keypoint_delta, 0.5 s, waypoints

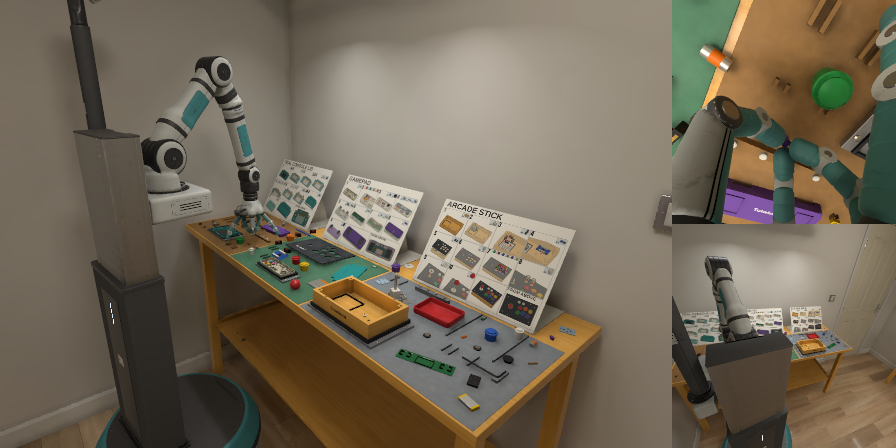R -347 576 1602, 0 100 0, -25 0 97, 9, tips 0 -12 133, 102 -33 138, 7 10 133, -8 10 133, -102 -33 138. Base. Camera 1465, 0 31 95, 100 -1 0

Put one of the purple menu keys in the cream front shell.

R594482330503499511498499491t500502498i501500499m499498498r501499498l500500499 B500500500
